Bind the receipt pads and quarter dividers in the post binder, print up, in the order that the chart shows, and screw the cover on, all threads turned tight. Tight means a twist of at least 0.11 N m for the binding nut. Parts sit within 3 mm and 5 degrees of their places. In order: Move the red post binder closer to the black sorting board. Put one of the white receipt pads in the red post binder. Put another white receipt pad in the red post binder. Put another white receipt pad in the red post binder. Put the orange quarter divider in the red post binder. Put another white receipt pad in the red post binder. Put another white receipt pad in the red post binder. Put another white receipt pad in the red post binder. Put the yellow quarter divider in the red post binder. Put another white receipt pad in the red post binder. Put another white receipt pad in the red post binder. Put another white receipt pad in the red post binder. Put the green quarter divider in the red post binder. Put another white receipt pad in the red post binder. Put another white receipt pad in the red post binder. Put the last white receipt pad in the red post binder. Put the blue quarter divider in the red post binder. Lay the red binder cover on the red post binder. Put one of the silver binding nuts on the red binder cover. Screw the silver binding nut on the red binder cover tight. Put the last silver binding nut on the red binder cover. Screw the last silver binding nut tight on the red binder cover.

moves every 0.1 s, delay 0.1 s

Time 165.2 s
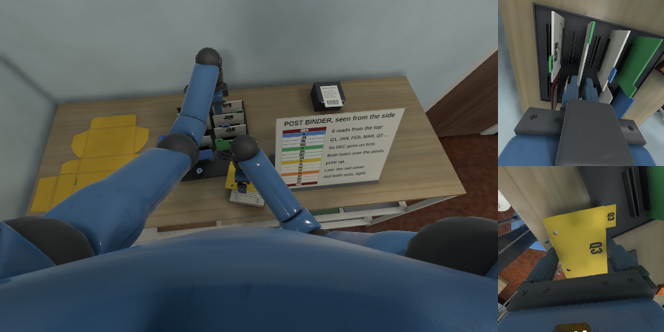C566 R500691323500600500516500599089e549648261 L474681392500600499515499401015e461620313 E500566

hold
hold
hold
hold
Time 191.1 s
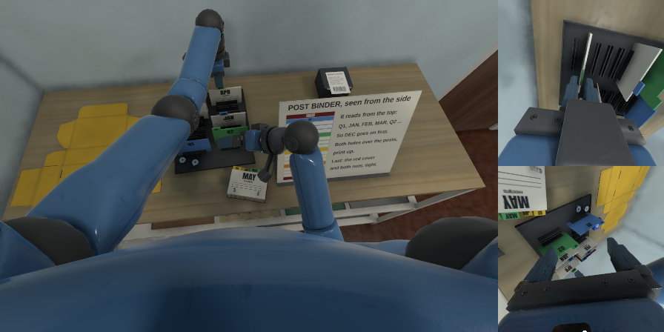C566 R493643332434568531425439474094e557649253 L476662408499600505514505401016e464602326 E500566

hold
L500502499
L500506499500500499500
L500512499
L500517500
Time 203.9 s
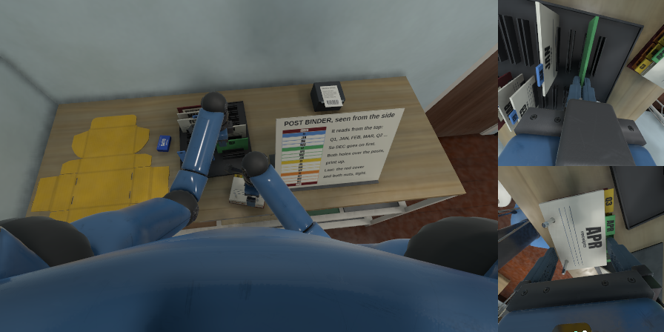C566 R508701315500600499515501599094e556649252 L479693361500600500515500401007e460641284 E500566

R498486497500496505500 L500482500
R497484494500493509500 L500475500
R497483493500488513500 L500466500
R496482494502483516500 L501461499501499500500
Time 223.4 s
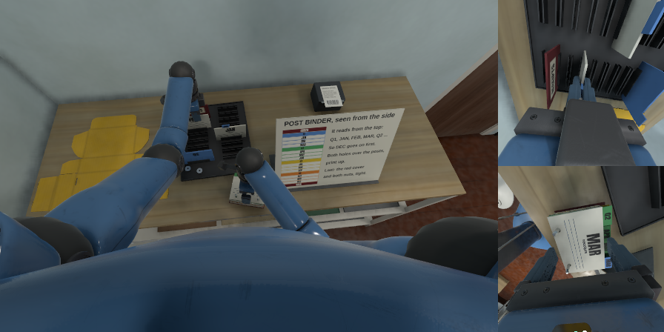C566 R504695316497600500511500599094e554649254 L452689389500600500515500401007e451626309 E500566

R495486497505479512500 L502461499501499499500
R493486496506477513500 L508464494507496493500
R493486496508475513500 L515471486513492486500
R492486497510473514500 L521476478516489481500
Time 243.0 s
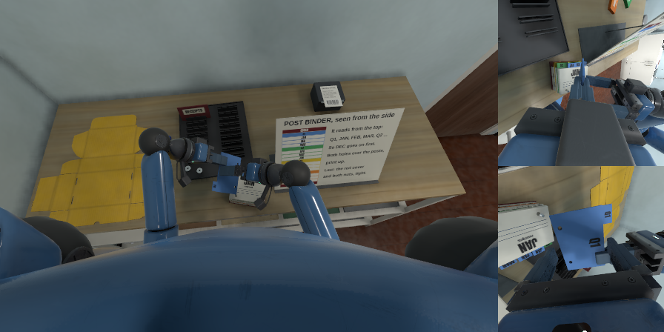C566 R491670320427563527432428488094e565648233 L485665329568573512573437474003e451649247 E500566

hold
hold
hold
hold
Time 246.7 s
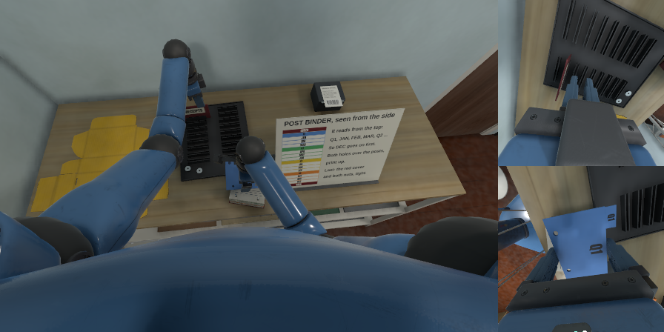C566 R500686323493600505497494600089e552648257 L457675397508600504527501404015e451622313 E500566

R501500499495515495500 L493503520502510507500
R500499499
L500500500501500501500
hold
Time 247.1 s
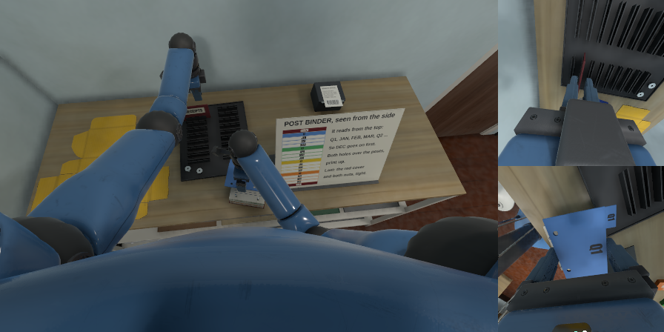C566 R500686323500600499516501599089e548647262 L454676405500600505515505401015e452611322 E500566

hold
R500501500 L500501500
R500505500e500505500 L500505500e500507499
R500511500e500512500 L500511499e500513499
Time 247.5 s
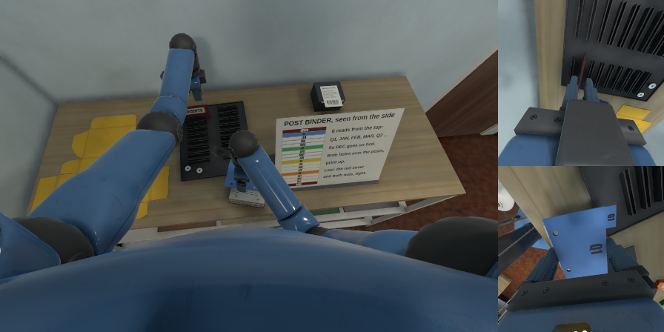C566 R500686323500600500515500599089e548647262 L454676405499600505515505401015e453611322 E500566

R500513500e500515500 L500514499e500515499
R500509500e500511500 L500510500e500511500
hold
hold
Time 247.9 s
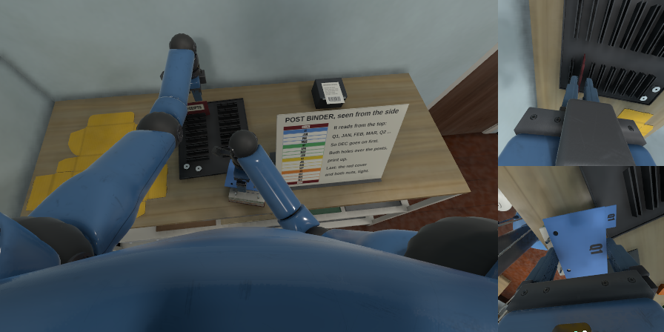C566 R500686323500600499515501599089e548647262 L454676405499600505515505401015e453611322 E500566

R500500499
hold
hold
hold
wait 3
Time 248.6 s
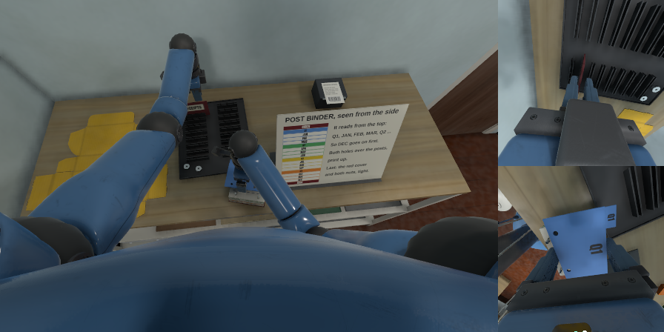C566 R500686323500600499515501599089e548647262 L454676405499600505515505401015e453611322 E500566

hold
R503499493 L501502500
R506500486 L501506501
R507500485500501499500 L501512500
R506500487 L500516500
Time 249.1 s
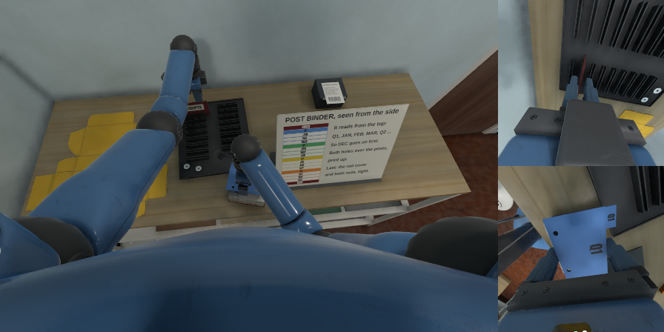C566 R502686319500600500516500599089e550648259 L454678405499600505515505401015e453611322 E500566

R504501491 L500519500
R502503494 L500518500
R501504498 L500514499
R500505500 L500508498500500500485
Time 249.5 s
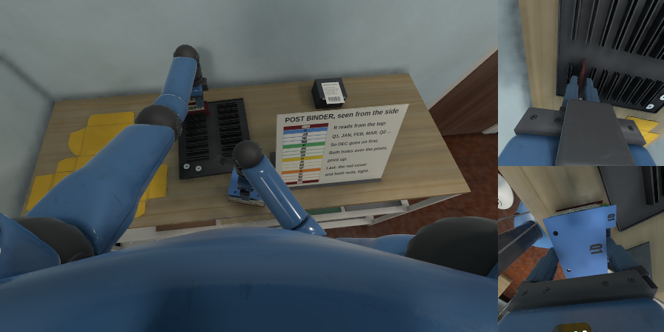C566 R504687316501600500516500599089e552649256 L454687405499600505515505401015e453608324 E500566

R500505500 L500503498
R500505499
hold
hold
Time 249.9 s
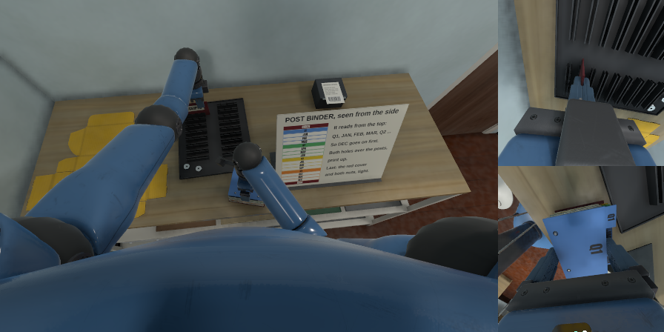C566 R504689316501600499516500599089e552649256 L454688404499600505515505401004e453608324 E500566

hold
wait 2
R500503500
R500505500500500500510
hold
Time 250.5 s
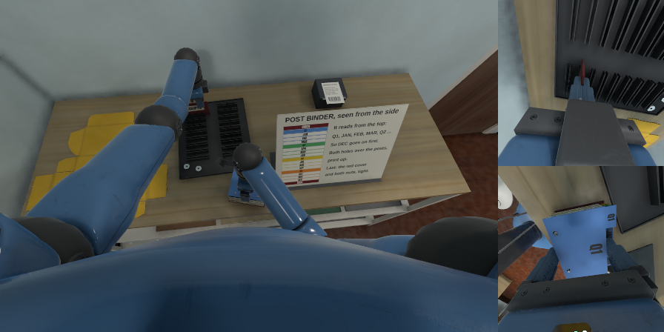C566 R504690316501600499516500599089e553649255 L454688404499600505515505401003e453608324 E500566

R500501500
hold
hold
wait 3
R500497499 L500497500
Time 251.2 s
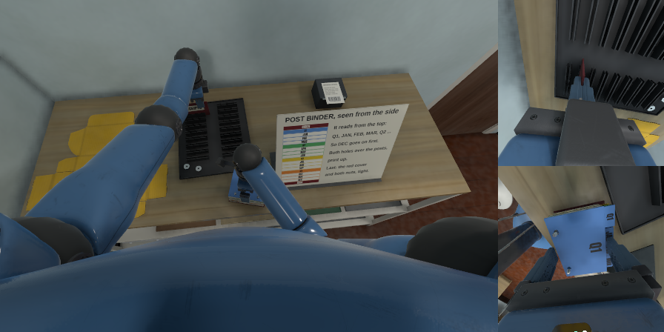C566 R504691316501600499516500599094e553649255 L454688404499600505515505401003e453608324 E500566

R500492499e500492499 L500492500e500495498
R500487500e500485499 L500487500e500487499
R500487500e500485500 L500486500e500486499
R500493500e500492500 L500492500e500492499
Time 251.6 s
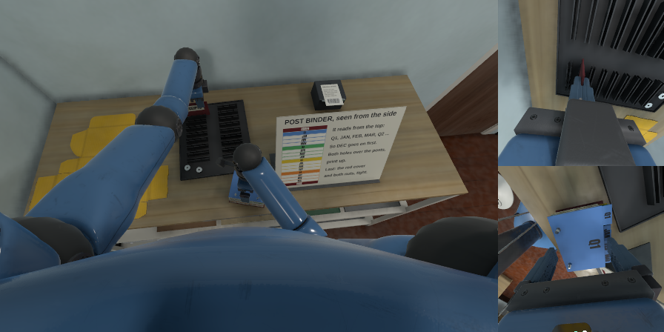C566 R504690316501600499516500599094e553650255 L454688404499600505515505401003e453609324 E500566

Re500497499 Le500499499
L500500500
hold
hold
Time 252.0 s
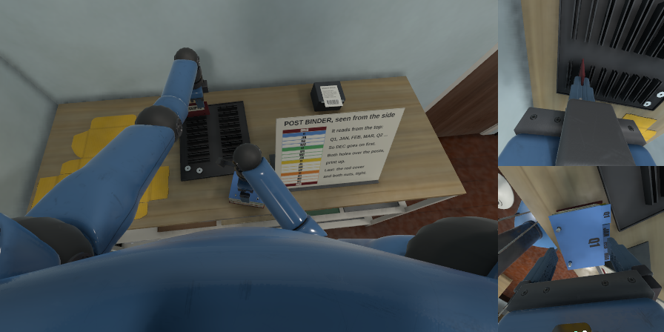C566 R504690316501600499516500599094e553649255 L454688404499600505515505401003e453608324 E500566

R500494499 L500492500
R500490499501499500500 L500484500
R499489502504491502500 L500473499
R498490504506481505500 L501464497500500499500
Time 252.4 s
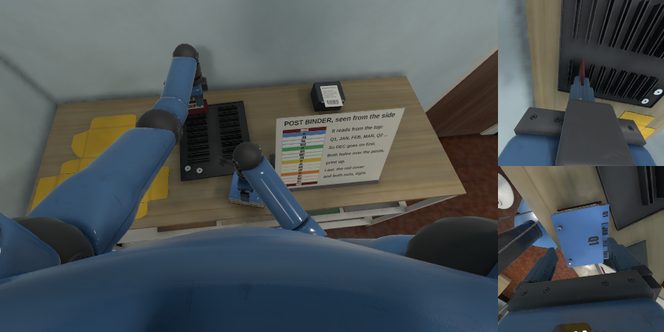C566 R503688316500600501514499599094e553649255 L454683404499600505515505401003e453610323 E500566

R497490506508474507500 L506467487500497495500
R496490507511470508500 L512475475500494491500
R495490508513468509500 L516484463500491488500
R494489508515467508500 L519489456500489486500
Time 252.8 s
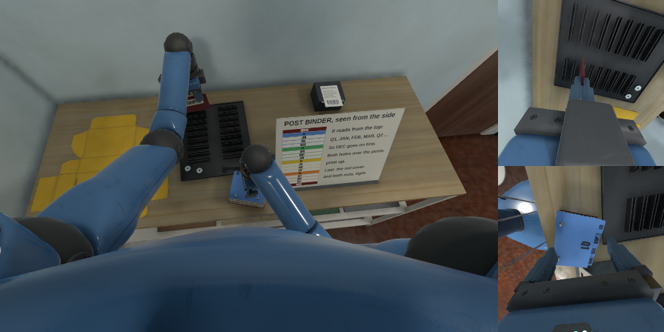C566 R502683319486598512474484595094e556649251 L458670397508599507522505402003e452619315 E500566

R492488508517466508500 L522493451499488483500
R491488507518466507500 L523495448498487481500
R491487508519467506500 L523497446497485480500
R490487507520468506500 L524498445496484479500
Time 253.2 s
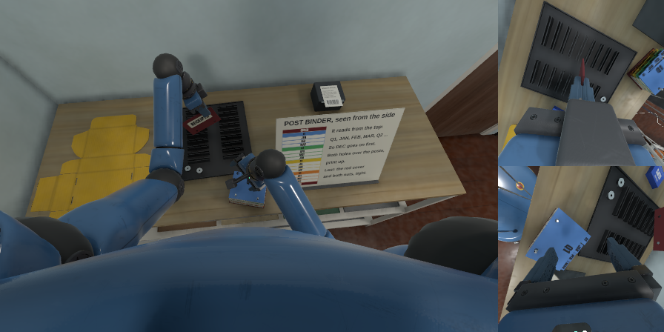C566 R498678322466591524435458563094e561649245 L467667375531595510540496409003e450635296 E500566

R489486507521469506500 L523498446494483478500
R489486507522471505500 L522497448491481478500
R490487506522475504500 L521497452488478477500
R490488506520479504500 L519496457484475476500
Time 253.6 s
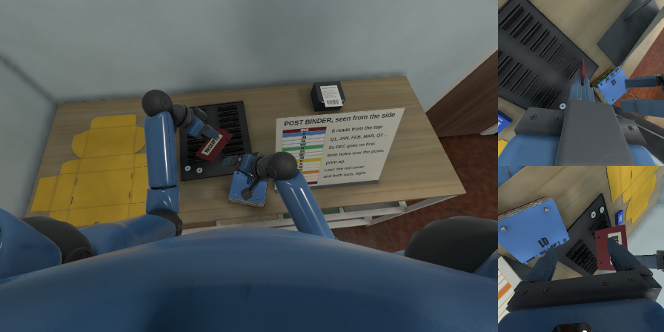C566 R494673325448580531421441519094e563649241 L476666355553584513557476422003e449646273 E500566

R491489507517485505500 L515496465481474477500
R492493508513492505500 L511497474480476480500
R493499506507497503500 L506498486487486488500
R494504504
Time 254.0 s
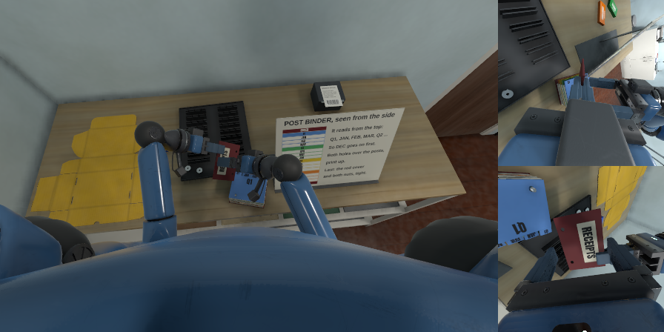C566 R490668329434566537426435483094e564648238 L483664338573565518566436461003e450649253 E500566

R496504503 L501500500
L500501500500500500500
R500500500
hold
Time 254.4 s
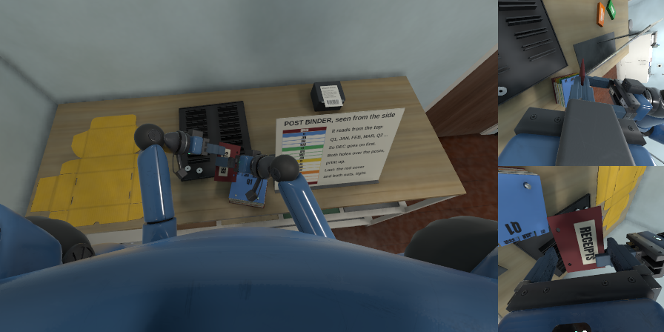C566 R488670329434565537426435483094e564649238 L483664338574565518566435462003e450649251 E500566

hold
hold
R498502502501500500500
R495505504501499500500
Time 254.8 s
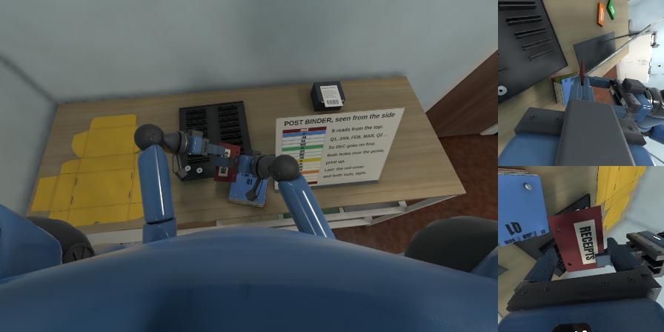C566 R488670330434565537426435483094e564649239 L483664338574565518566435462003e450649252 E500566

R493507504
R493507504500500500460
R495504502500500500460
R498500501501500500460
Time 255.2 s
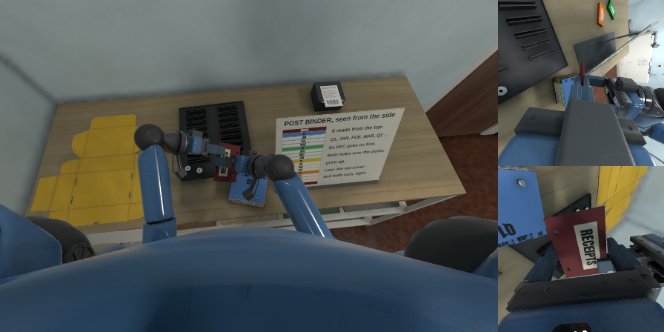C566 R485673331434565537426435482094e563649240 L483664338574565518566435462003e450649251 E500566

R500500500
R501500499500500500460
R500500499500500500490
R500500500500500500490 L501500500500500500517
R500499500500500500490
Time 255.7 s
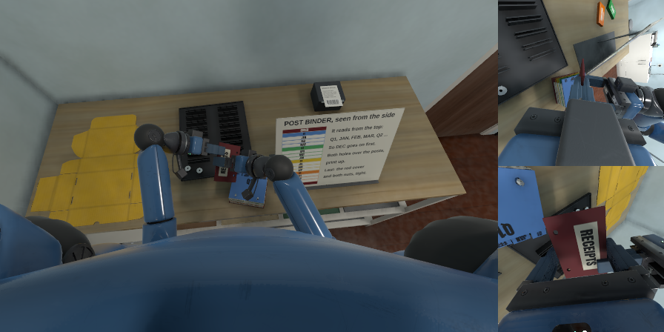C566 R485673331434565538426436481089e563649241 L483664338574565518566435462003e450649252 E500566

L500499500
hold
L500500500
hold
R500500500 L500499500
R502501500 L496496499
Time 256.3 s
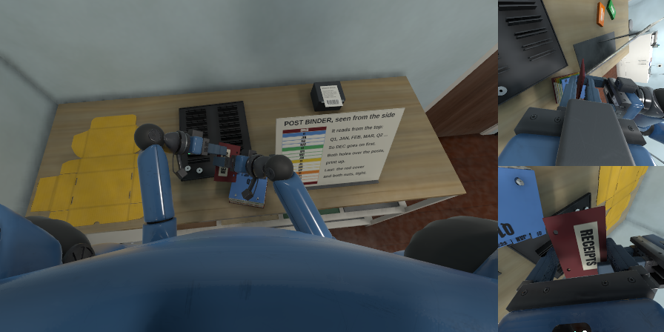C566 R485673331434565538426436481089e563649241 L483664338574565518566435462020e450649252 E500566

R503503500 L492493498
R505504501 L487489496
R506505501498501500500 L484487496
R508508500491508500500 L483495498498498503500
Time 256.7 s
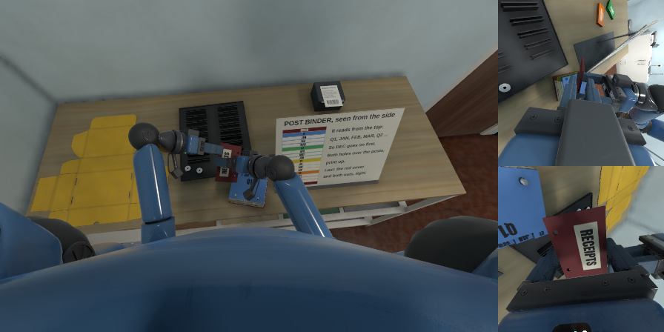C566 R487674332434565538426436481089e563649240 L480661337574565518566435462020e450649252 E500566

R509511499483516500500 L484506501496495507515
R510513498477523498500 L484515502494494510500
R511513496475527497500 L485521502493494512500
R511513495475529496500 L486526503492493514500
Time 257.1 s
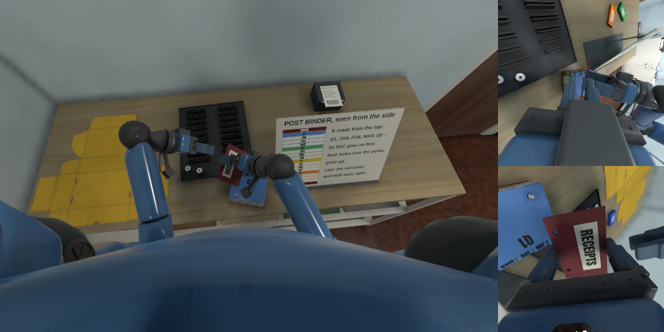C566 R491679331443574535425436513089e562649242 L472663337567572519574440470020e450649253 E500566

R510512495476530495500 L487529503492493515500
R510511494477530494500 L487530502492493515500
R509510493479530493500 L486531502492492516500
R508509493481530493500 L487532502492491516500
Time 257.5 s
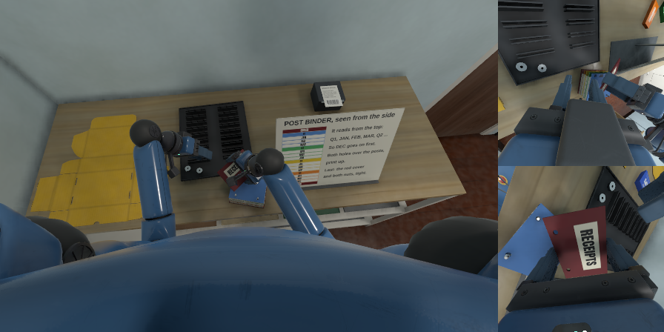C566 R495684329463589526439455566089e559649248 L466675338548587515588454485035e450649254 E500566

R507508493483529492500 L487531501493492516500
R506507493485528492500 L487529501493492515500
R506506494487528492500 L487528501493492515500
R505505494489526492500 L488526501494493514500
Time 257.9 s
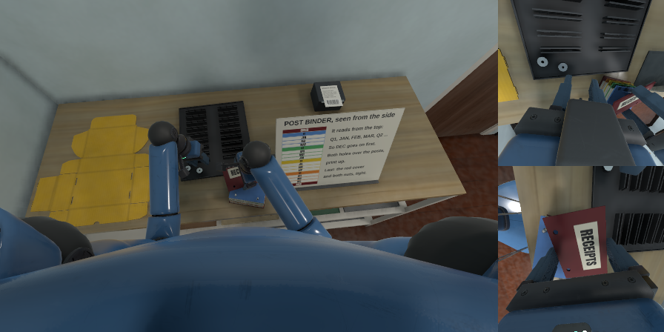C566 R498688326483598514472482594089e554649255 L461689339524597508597476501035e450649256 E500566

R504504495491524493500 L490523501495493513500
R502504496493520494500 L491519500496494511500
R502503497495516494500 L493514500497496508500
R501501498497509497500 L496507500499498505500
